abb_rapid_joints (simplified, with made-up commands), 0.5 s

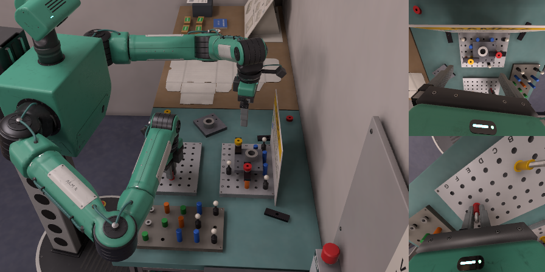R joints 74 30 -81 124 -101 98 104, 428 -66 902, 0 0 -100, 21 98 0, 13. L joints 88 16 -63 78 82 -116 59, 651 69 1098, 0 0 -100, 0 -100 0, 110. Torso joints 594. Camera 790 -939 1886, -20 72 -66, 97 24 -3
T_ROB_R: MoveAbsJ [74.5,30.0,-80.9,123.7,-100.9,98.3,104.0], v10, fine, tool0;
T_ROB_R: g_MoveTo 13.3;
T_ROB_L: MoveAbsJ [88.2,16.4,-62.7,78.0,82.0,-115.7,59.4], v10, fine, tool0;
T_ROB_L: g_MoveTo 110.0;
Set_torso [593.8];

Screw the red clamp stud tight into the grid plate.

T_ROB_R: MoveAbsJ [71.1,29.5,-77.2,123.4,-102.1,101.8,161.8], v30, fine, tool0;
T_ROB_R: g_MoveTo 0.0;
